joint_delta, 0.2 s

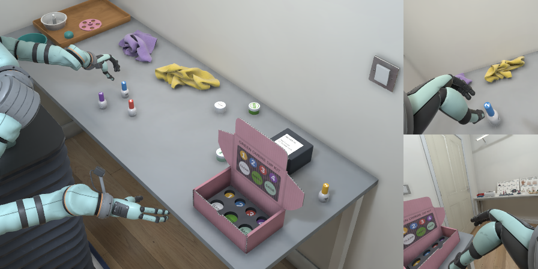R joints -53 17 17 134 -12 -30 126, 216 -467 982, 84 7 -53, 16 -98 13, 81, tips 13 -10 103, 18 89 104, 3 90 105. L joints 22 41 -43 97 13 -68 118, 517 246 878, 37 -21 -91, -81 -55 -20, 33, tips 13 -16 105, 18 -62 105, 3 -62 105. Torso joints 360. Base. Camera -256 -1289 2070, 46 59 -67, 79 -61 0

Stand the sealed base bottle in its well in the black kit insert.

L514475488436465543499499t500499500i500499500m500500500
